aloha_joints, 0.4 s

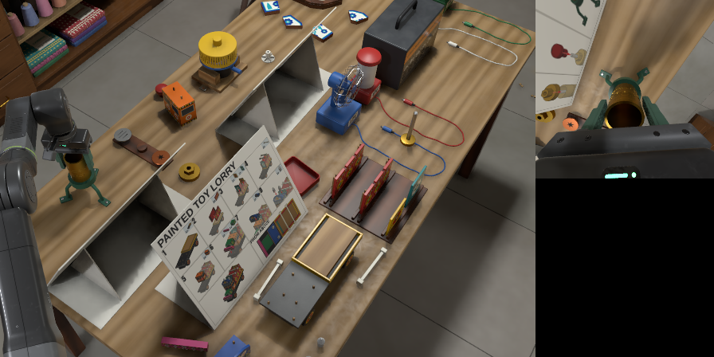R joints -32 67 37 0 76 18, 705 319 129, 1 0 -100, -24 97 0, 62. Torso joints 494. Base. Camera -80 -440 1379, 57 17 -80, 29 -96 0
[-0.551, 1.168, 0.648, -0.006, 1.320, 0.314, 0.57, 0.494, 0.000, 0.000, 0.000]

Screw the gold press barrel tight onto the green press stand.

[-0.550, 1.167, 0.651, 0.000, 1.317, -0.654, 0.57, 0.494, 0.000, 0.000, 0.000]
